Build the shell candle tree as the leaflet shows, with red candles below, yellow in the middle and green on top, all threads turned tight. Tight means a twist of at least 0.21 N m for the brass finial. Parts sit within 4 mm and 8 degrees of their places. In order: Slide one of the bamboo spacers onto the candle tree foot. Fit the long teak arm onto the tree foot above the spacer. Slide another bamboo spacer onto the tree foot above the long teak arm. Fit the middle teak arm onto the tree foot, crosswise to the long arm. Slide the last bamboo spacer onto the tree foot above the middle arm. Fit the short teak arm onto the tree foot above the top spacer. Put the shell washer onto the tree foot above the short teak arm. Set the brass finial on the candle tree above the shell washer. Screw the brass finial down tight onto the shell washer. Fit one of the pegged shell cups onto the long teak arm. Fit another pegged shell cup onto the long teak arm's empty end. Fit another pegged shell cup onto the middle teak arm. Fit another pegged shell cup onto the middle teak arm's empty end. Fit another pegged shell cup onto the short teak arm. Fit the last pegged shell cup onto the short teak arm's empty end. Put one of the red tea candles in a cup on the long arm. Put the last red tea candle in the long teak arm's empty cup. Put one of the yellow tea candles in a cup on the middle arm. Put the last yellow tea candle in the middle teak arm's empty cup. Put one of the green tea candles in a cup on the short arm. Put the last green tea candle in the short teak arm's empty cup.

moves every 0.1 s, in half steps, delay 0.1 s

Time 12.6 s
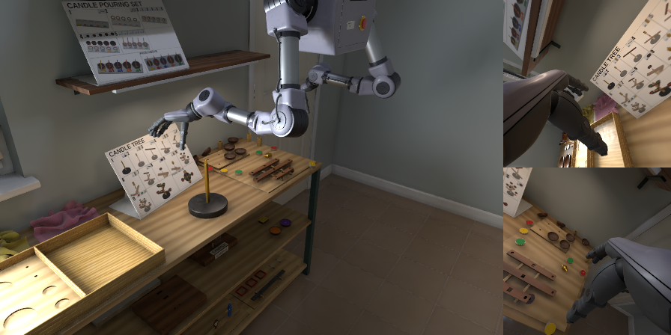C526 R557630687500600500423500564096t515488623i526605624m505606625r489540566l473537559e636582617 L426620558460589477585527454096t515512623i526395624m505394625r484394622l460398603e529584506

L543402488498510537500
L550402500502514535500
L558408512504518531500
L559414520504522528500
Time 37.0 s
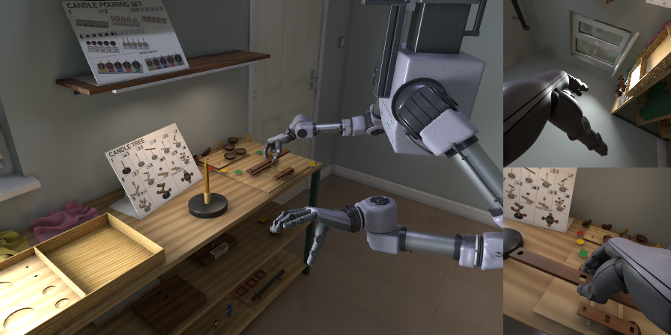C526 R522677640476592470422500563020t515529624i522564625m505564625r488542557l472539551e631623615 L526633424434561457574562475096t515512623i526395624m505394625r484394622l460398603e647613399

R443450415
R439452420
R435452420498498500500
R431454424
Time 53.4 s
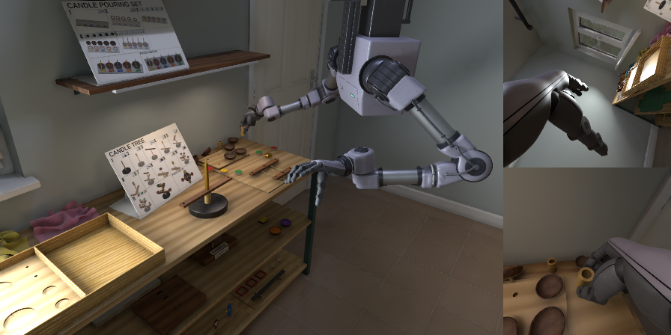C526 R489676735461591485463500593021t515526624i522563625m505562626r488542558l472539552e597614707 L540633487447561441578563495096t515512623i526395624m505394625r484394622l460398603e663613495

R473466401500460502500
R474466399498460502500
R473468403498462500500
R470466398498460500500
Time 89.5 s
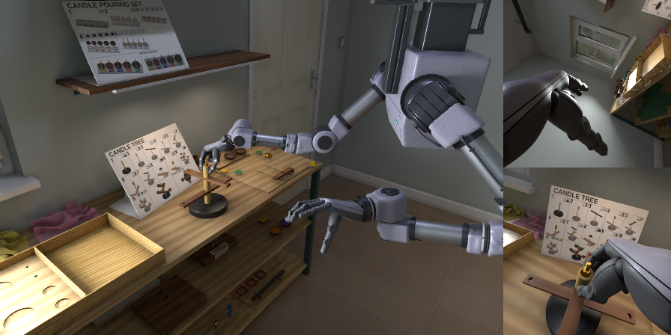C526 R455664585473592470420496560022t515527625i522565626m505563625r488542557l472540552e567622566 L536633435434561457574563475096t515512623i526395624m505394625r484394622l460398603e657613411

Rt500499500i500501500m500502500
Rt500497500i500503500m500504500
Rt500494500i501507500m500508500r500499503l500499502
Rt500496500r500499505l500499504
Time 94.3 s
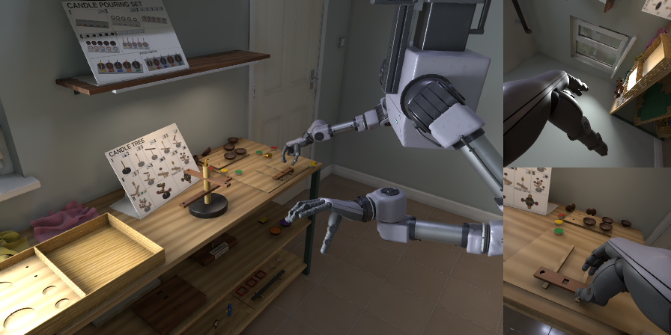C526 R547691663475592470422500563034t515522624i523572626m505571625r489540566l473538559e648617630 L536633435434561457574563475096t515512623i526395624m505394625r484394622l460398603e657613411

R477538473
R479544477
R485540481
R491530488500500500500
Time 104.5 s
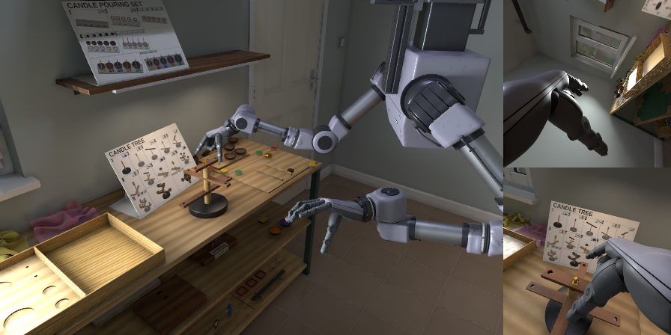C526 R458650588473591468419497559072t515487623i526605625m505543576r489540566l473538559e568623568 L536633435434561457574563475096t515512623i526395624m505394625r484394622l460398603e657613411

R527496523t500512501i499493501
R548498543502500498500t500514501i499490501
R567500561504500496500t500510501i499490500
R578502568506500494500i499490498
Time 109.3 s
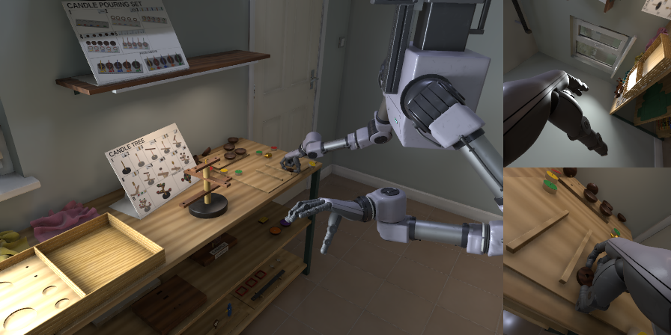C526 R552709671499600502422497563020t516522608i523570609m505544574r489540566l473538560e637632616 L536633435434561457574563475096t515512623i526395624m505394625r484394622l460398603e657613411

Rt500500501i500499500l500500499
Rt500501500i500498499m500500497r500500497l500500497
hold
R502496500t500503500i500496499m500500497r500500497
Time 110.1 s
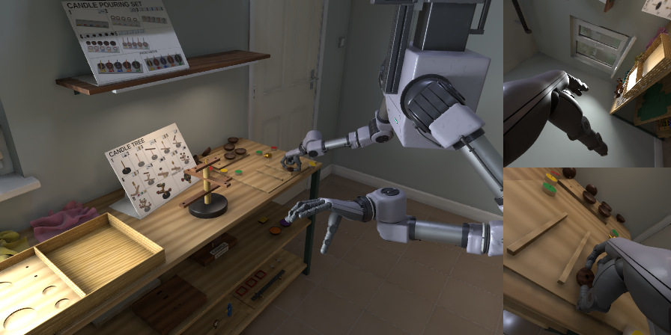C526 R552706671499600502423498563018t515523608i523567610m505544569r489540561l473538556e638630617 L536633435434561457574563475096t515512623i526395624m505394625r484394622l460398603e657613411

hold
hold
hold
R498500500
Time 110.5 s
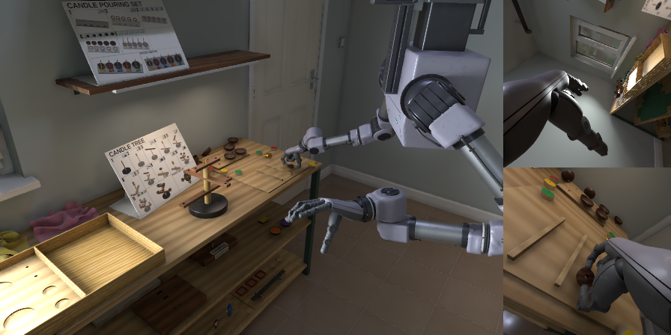C526 R552703671499600502423498563017t515523608i523568610m505544566r488541560l473539554e640629618 L536633435434561457574563475096t515512623i526395624m505394625r484394622l460398603e657613411

R498490498
R496474496
R485456489500496500500
R467438476500492500500
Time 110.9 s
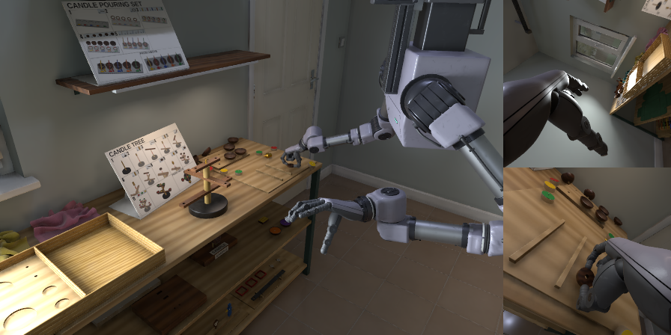C526 R551700671499600502423497563017t515523608i523568610m505544566r488541559l473539554e641628619 L536633435434561457574563475096t515512623i526395624m505394625r484394622l460398603e657613411

R452430461500488500500
R439430449500482500500
R433436443498478500500
R429442442498478500500
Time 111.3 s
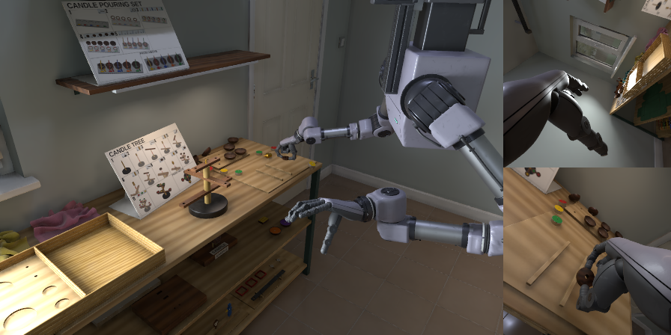C526 R542686663498600503417497556017t515523608i523568610m505544566r488541559l473539554e640627622 L536633435434561456574563475096t515512623i526395624m505394625r484394622l460398603e657613411

R427448442498478500500
R425450438498478500500
R427454438500478498500
R422454436500476498500
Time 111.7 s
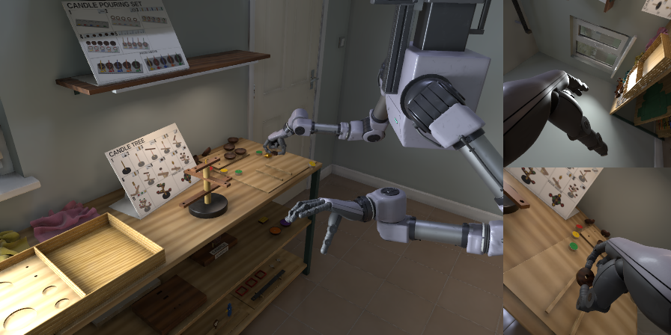C526 R527675650498600501409497542017t515523608i523568610m505544566r488541559l473539554e629631617 L536633435434561456574563475096t515512623i526395624m505394625r484394622l460398603e657613411

R420458436500478500500
R423462438498478500500
R424464436498478500500
R422464436500478500500
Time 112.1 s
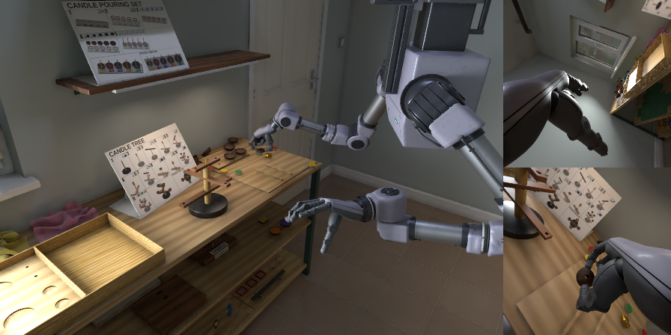C526 R510666636498600501403498526017t515523608i523568610m505544566r488541559l473539554e610635607 L536633435434561456574563475096t515512623i526395624m505394625r484394622l460398603e657613411

R420464434500478500500
R420466434500478500500
R420468434500478500500
R420470434500478500500
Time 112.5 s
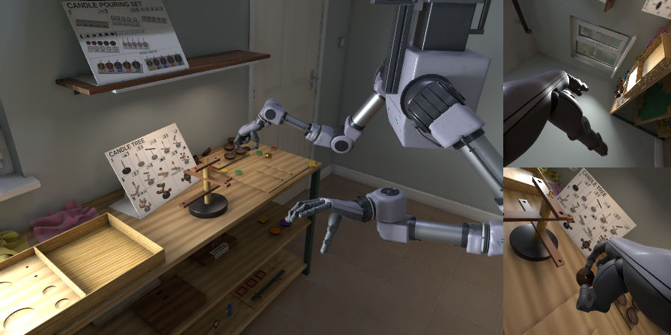C526 R493658623498600500400498509017t515523608i523568610m505544566r488541559l473539554e591634595 L536633435434561456574563475096t515512623i526395624m505394625r484394622l460398603e657613411

R420472436500480500500
R420474434500480500500
R420476432500478500500
R418478430500478500500
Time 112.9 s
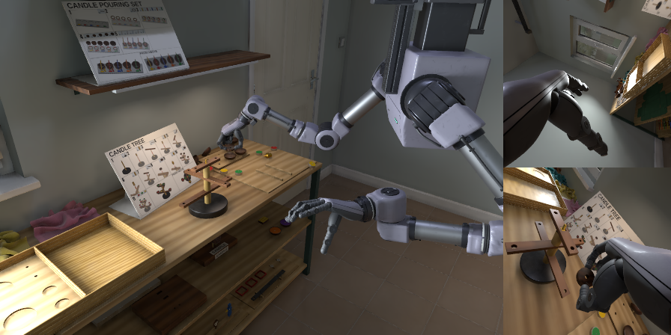C526 R476652608499600500400499494017t515523608i523568610m505544566r488541559l473539554e573626585 L536633435434561456574563475096t515512623i526395624m505394625r484394622l460398603e657613411

R420486436500482500500
R425492438500486500500
R439502449500492502500
R462512468500496502500
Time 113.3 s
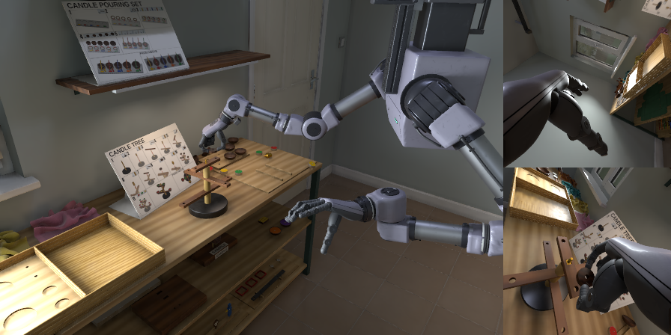C526 R459649594500600499402500479017t515523608i523568610m505544566r488541559l473539554e558611578 L536633435434561456574563475096t515512623i526395624m505394625r484394622l460398603e657613411

R483516485
R494510496
hold
hold
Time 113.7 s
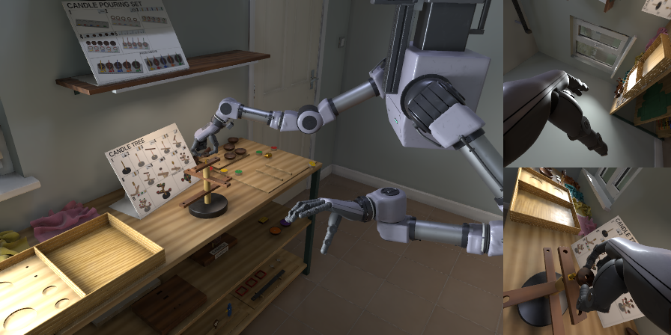C526 R453651589499600500403499477017t515523608i523568610m505544566r488541559l473539554e554606575 L536633435434561456574563475096t515512623i526395624m505394625r484394622l460398603e657613411

hold
R503502488
R507504476
R507508476
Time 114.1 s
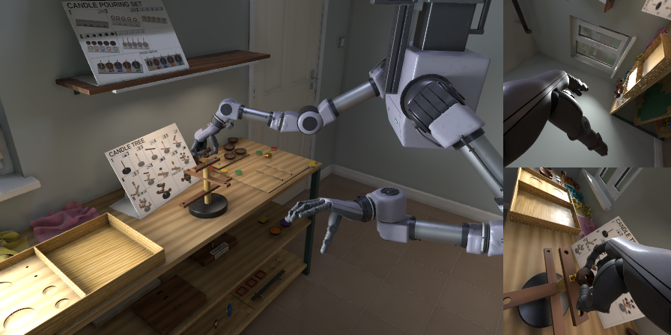C526 R454651588499600499403499478017t515523608i523568610m505544566r488541559l473539554e554607575 L536633435434561457574563475096t515512623i526395624m505394625r484394622l460398603e657613411

R505510488
R502510496
R500510498
R500506498
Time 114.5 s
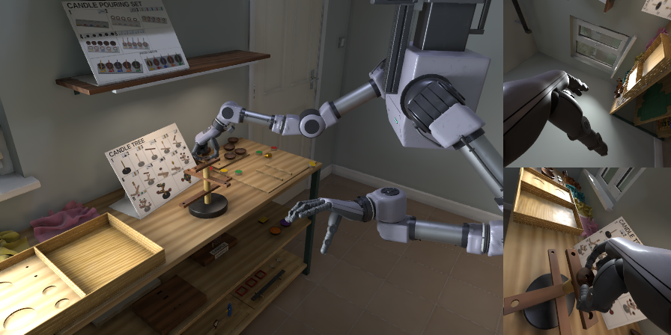C526 R455653585499600500403499478017t515523608i523568610m505544566r488541559l473539554e556609572 L536633435434561457574563475096t515512623i526395624m505394625r484394622l460398603e657613411

hold
hold
R500506500
R500512500
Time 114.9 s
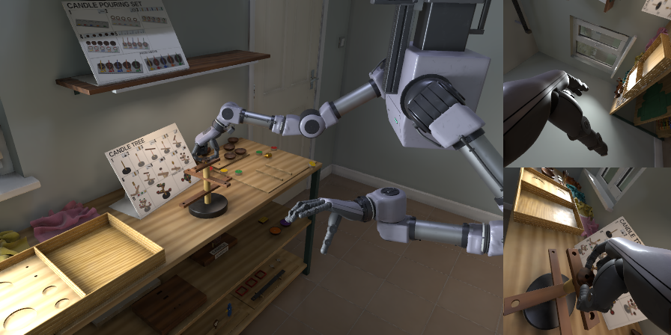C526 R455654585499600500403499478017t515523608i523568610m505544566r488541559l473539554e556609572 L536633435434561457574563475096t515512623i526395624m505394625r484394622l460398603e657613411

R500514500
R500510500
R500506500
hold
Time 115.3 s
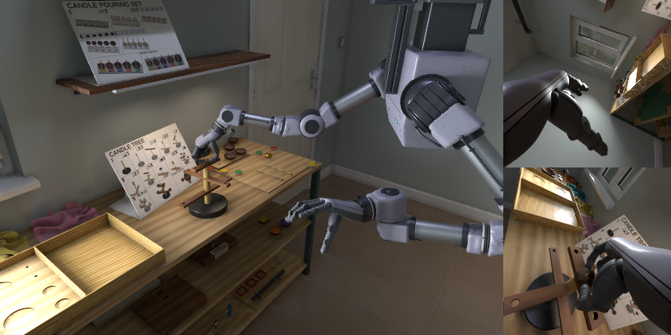C526 R454656585499600499403499478017t515523608i523568610m505544566r488541559l473539554e556609572 L536633435434561457574563475096t515512623i526395624m505394625r484394622l460398603e657613411

hold
hold
Rt500502499i500498499
Rt499500500i500499500
Rt500499500i500501500
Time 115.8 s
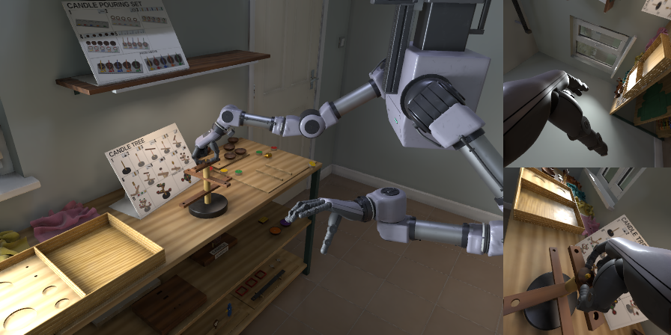C526 R455657585499600500403499478017t515523608i523568610m505544566r488541559l473539554e556609572 L536633435434561457574563475096t515512623i526395624m505394625r484394622l460398603e657613411

hold
Rt501498500i500501500
Ri500501500
Rt500495501i500504500
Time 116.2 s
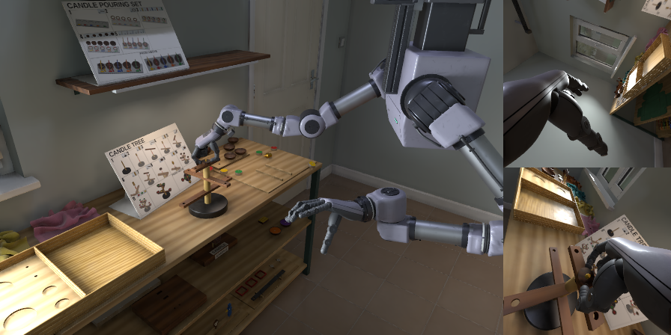C526 R455657585499600500403499478020t515522608i523569610m505544566r488541559l473539554e556609572 L536633435434561457574563475096t515512623i526395624m505394625r484394622l460398603e657613411

Rt500497500i500504500m500500501r500500501l500500501
Rt500499500m500500504r500499504l500499503
Rm500500506r500499505l500499504
Rm500500506r500499504l500499504
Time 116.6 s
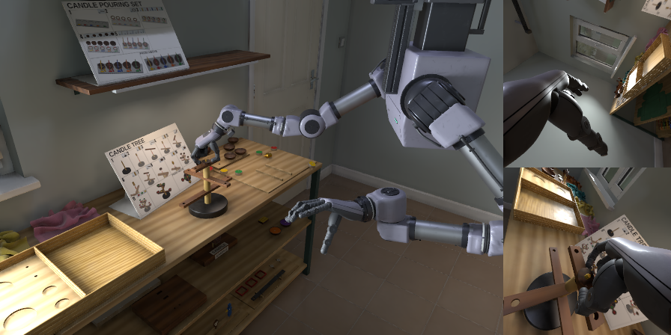C526 R455657585499600500403499478025t515519609i523573610m505544569r489540562l473538556e556609572 L536633435434561457574563475096t515512623i526395624m505394625r484394622l460398603e657613411

Rr500500503
Rm500500502
Rl500500501
hold
R500490500
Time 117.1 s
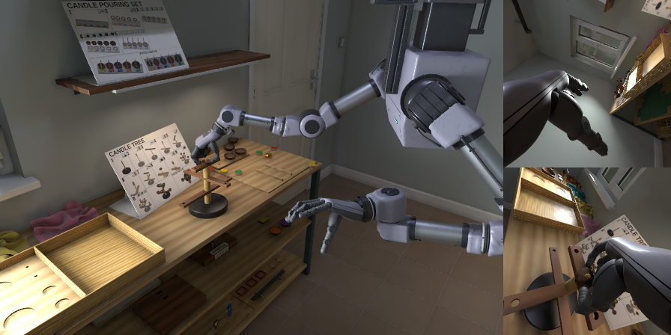C526 R455657585499600500403499478024t516519609i523573610m505543574r489540566l473537559e556609572 L536633435434561457574563475096t515512623i526395624m505394625r484394622l460398603e657613411

R500474500
R500466500
R500466500
R502476500
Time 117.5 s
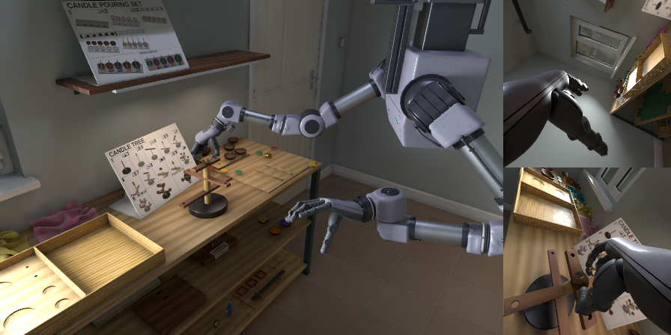C526 R455651585499600500403499478024t516519609i523573610m505543574r489540566l473537560e556609572 L536633435434561457574563475096t515512623i526395624m505394625r484394622l460398603e657613411

hold
R500500500
hold
hold
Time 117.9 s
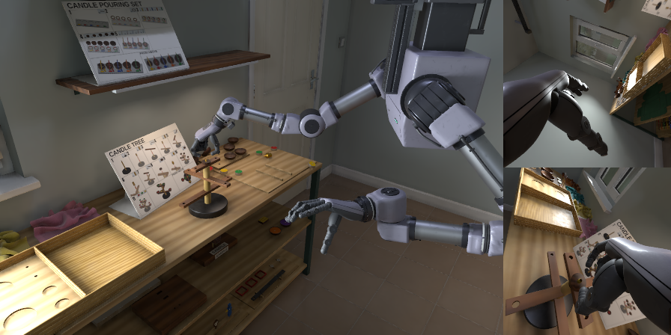C526 R455649585499600499403499478024t516519609i523573610m505543574r489540566l473537560e556609572 L536633435434561457574562475096t515512623i526395624m505394625r484394622l460398603e657613411

Rt500500501i500501502m500500501
Rt500495507i500508509m500501512
Rt499485514i501520515m500510532
Rt500474514i502525512m500538547
Rt500476508i502520505m500559538
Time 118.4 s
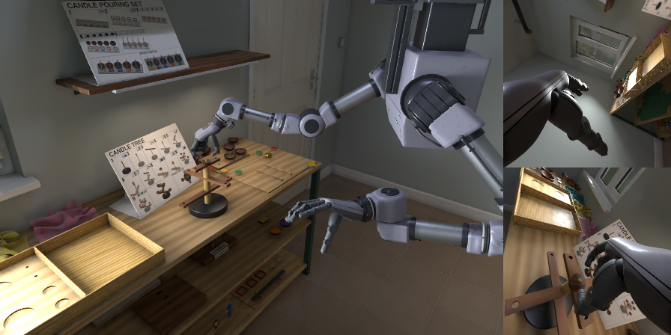C526 R455649585499600499403499478035t515514616i524583620m505544588r489540566l473537560e555609572 L536633435434561457574563475096t515512623i526395624m505394625r484394622l460398603e657613411

Rt501485500m500545518
Rt500493498i501505499m500526502
Rm500512499
Rm500508500
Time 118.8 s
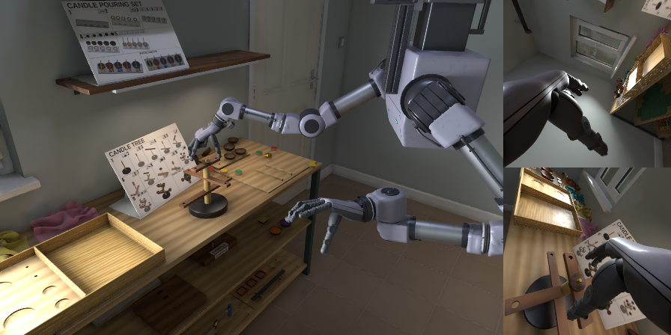C526 R455649585499600500403499478096t515490623i526604625m505599625r489540566l473537560e555609572 L536633435434561457574563475096t515512623i526395624m505394625r484394622l460398603e657613411

R506496502t500507501i500497501m500495500
R526486507t500511501i499493501m500488500
R549476513498496500500t500514501i499490501m500488500
R577470520496490498500t500512501i499490500m500491500
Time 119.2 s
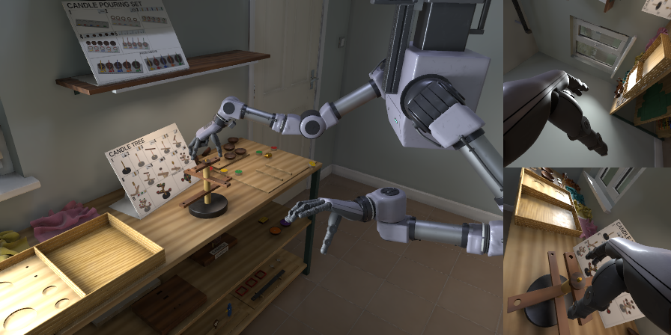C526 R457648585499600500403499478090t515495624i526602626m505599625r489540566l473537560e557611572 L536633435434561457574563475096t515512623i526395624m505394625r484394622l460398603e657613411

R594468527492484496500t500511500i499490499m500491500
R602474529490478497500t500511500i499490500m500490500
R606480530488474495500t500512500i499490500m500489500
R610486530488472493500t500504500i499490500m500490500
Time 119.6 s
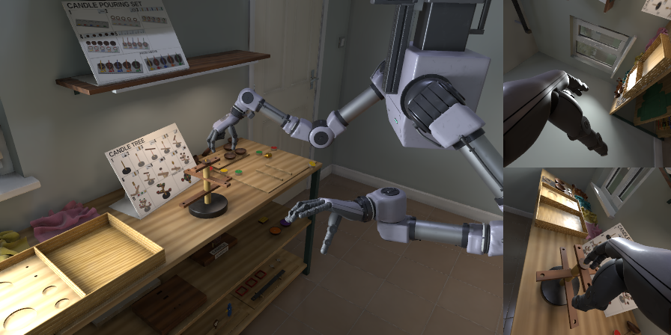C526 R475641590500600495406498467063t515509624i524588625m505586625r489540566l473537560e568623579 L536633435434561457574562475096t515512623i526395624m505394625r484394622l460398603e657613411

R612492532487472491500t500503500i500496500m500495500
R610500532485472491500t500502500i500496500m500497500
R610506530485472491500t500501500i500499500
R610514530487472491500t500499500
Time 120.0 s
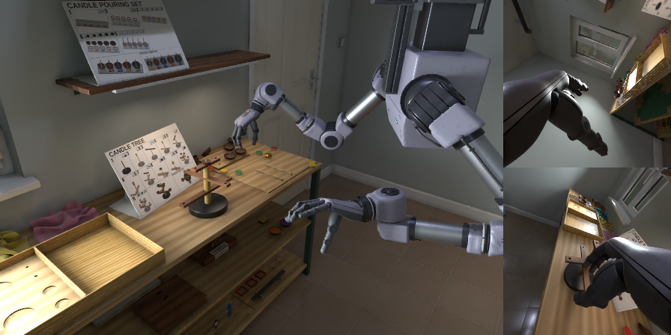C526 R499639596506599487414499449048t515515624i523580626m505578625r489540566l473537560e584630596 L536633435434561457574562475096t515512623i526395624m505394625r484394622l460398603e657613411

R608518528487472491500t500501500i500497500m500499500
R608524530487472489500t500504500m500498500l500500499
R604530531487474489500t499500500i500499500m500499500l500500499
R604536529489474489500t500501500i500499500l500501500
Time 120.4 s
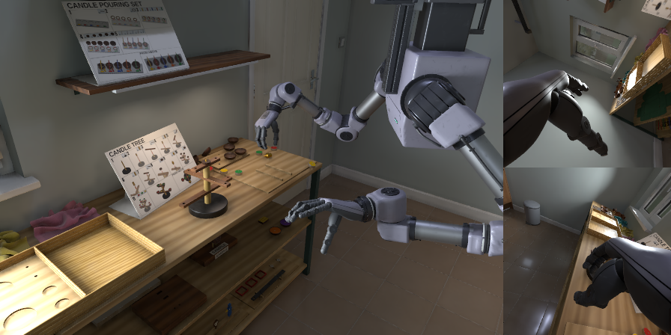C526 R522643602515597482426499433045t515517624i523577626m505576625r489540566l473537559e605628617 L536633435434561457574562475096t515512623i526395624m505394625r484394622l460398603e657613410

R602540527489474489500m500501500l500500501
R600546527489472489500
R600550529491472488500
R596554527491474488500
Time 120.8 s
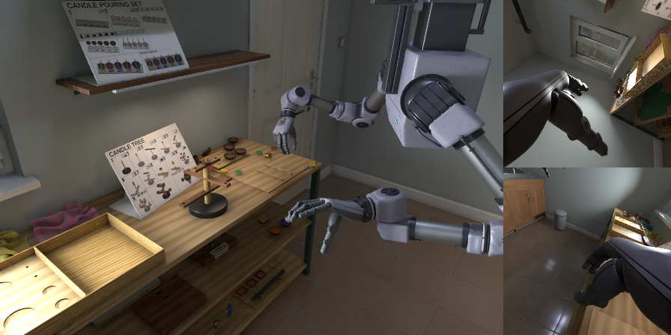C526 R545652608527594480441499419044t515517624i523576626m505576625r489540566l473538560e624618632 L536633435434561457574562475096t515512623i526395624m505394625r484394622l460398603e657613411

R593558525491474486500
R589560523493474486500
R587564521495474488500
R585568522495474488500
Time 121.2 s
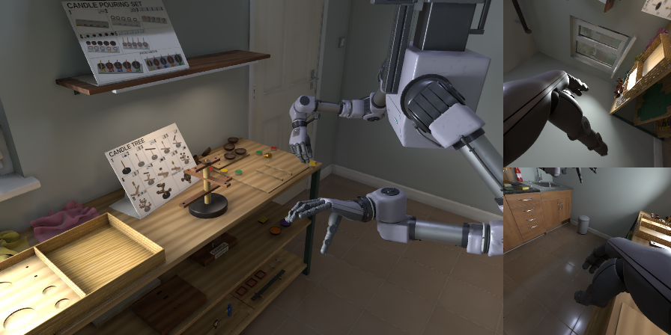C526 R565664613539590481458499409044t515517624i523576626m505576625r489540566l473537560e634614636 L536633435434561457574562475096t515512623i526395624m505394625r484394622l460398603e657613411

R583572522497474488500
R575572518497478490500
R569568516500484492500
R555556513500490494500
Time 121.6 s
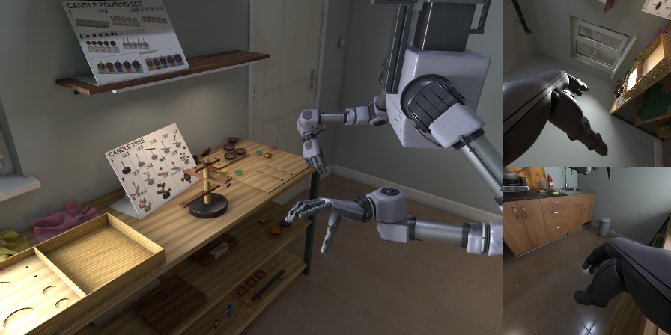C526 R583679618548586486475499403044t515517624i523576626m505576625r489540566l473537560e639618631 L536633435434561457574562475096t515512623i526395624m505394625r484394622l460398603e657613411

R534536508
R514518505
hold
R500500500502500500500
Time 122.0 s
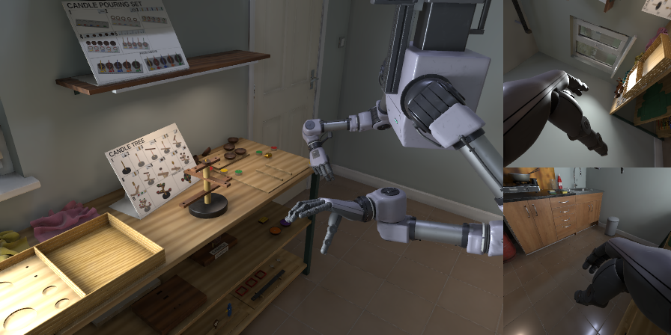C526 R592688620551585488479499402044t515517624i523576626m505576625r489540566l473537560e641621628 L536633435434561457574563475096t515512623i526395624m505394625r484394622l460398603e657613411

hold
hold
B501499500
B505496502
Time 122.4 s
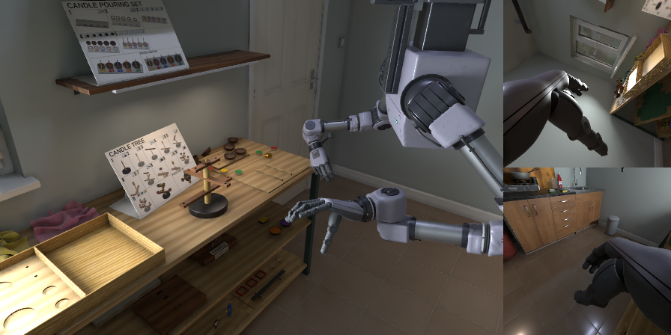C526 R592688620551585489479500402044t515517624i523576626m505576625r489540566l473537560e642621628 L536633435434561457574563475096t515512623i526395624m505394625r484394622l460398603e657613411

B511492504
B518486507
B525481510
B532476513
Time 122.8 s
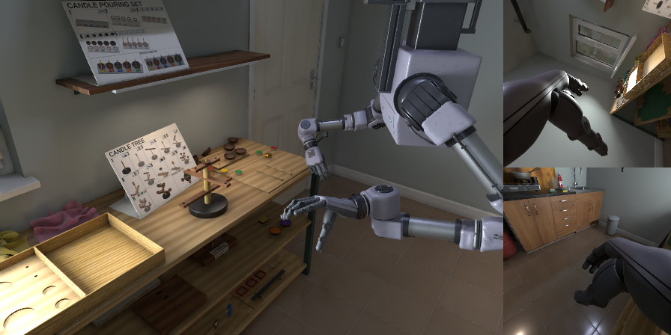C526 R586688624551585489480500402044t515517624i523576626m505576625r489540566l473537560e637621632 L532633438435561456574562476096t515512623i526395624m505394625r484394622l460398603e654613415

B538471515
B543467517
B547465518
B551462520
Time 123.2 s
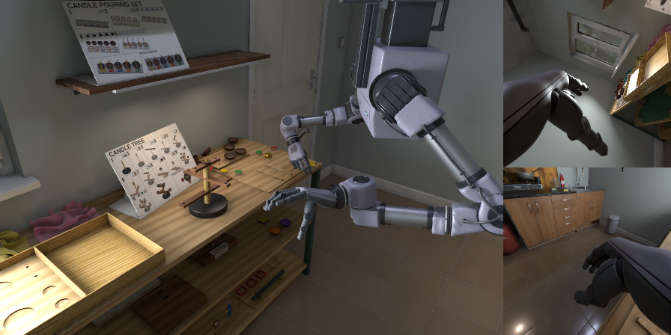C526 R566688637552585492485500401044t515517624i523576626m505576625r489540566l473537560e618621646 L521633449437561453575563480096t515512623i526395624m505394625r484394622l460398603e645613430

B554460521
B556458522
B556458522
B557458522
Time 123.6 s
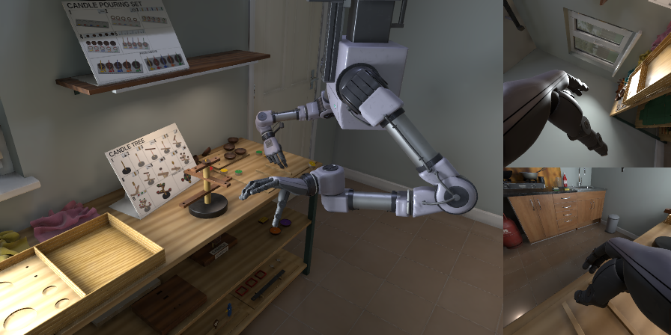C526 R537688654552585495491500400044t515517624i523576626m505576625r489540566l473537560e589621666 L505633463440561449577563485096t515512623i526395624m505394625r484394622l460398603e630613451

B556459521
B554460521
B551462520
B548464519
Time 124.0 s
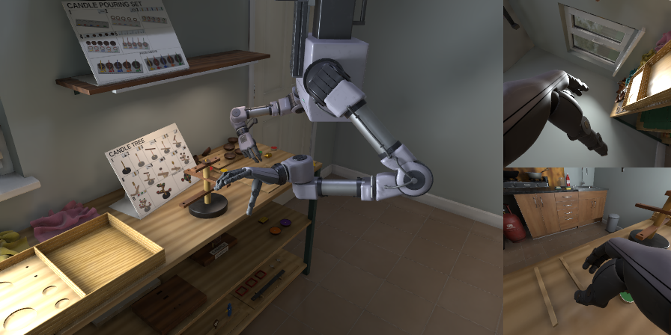C526 R507687669552585499498500400044t515517624i523576626m505576625r489540566l473537560e558621684 L487633476443561445577563490096t515512623i526395624m505394625r484394622l460398603e612613473

B544467517
B538471515
B532475513
B526480510
